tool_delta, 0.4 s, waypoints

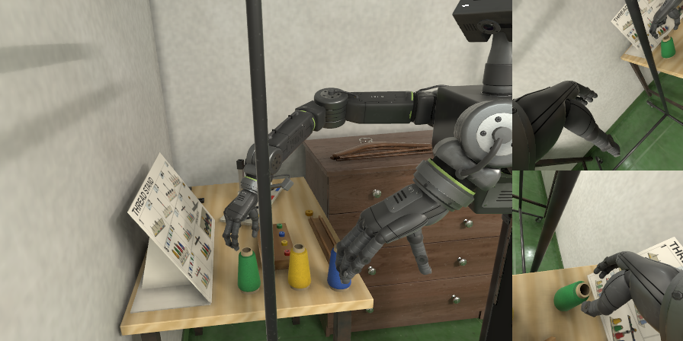R -55 464 770, 0 100 0, -71 1 -70, 52, tips 12 7 104, 20 72 106, 5 71 105, -8 34 55, -18 32 50. L 145 288 394, 0 100 0, 100 0 -10, 81, tips 13 10 103, 18 -89 104, 3 -89 105, -11 -90 102, -24 -88 86. Base. Camera 605, -2 35 94, 100 6 0

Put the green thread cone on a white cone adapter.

R503502554500500500501t500500500i500500500m500500500r500500499l500500500 L500500500500500500500 B500500500
